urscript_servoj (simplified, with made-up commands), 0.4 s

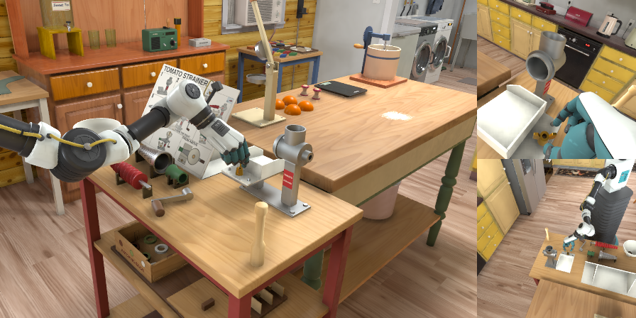R joints 34 47 59 -3 -85 103, 429 -738 122, 29 -20 -93, -50 -86 3, 17, tips 15 24 124, 15 69 126, 6 44 74, -10 40 66, -22 39 60. Torso joints 378. Base. Camera -589 -836 620, 90 8 -43, 11 -99 4
servoj([0.5897, 0.8187, 1.0220, -0.0446, -1.4898, 1.7930])
rq_move(209)
set_thumb([0.015, 0.024, 0.124])
set_index([0.015, 0.069, 0.126])
set_middle([0.006, 0.044, 0.074])
set_ring([-0.010, 0.040, 0.066])
set_little([-0.022, 0.039, 0.060])
set_torso([0.378])
set_base([0.000, 0.000, 0.0000])

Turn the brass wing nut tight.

servoj([0.5502, 0.8686, 1.1416, 0.0152, -1.5844, 1.7927])
set_middle([0.006, 0.043, 0.074])
set_little([-0.021, 0.039, 0.060])
set_base([0.000, 0.000, 0.0001])
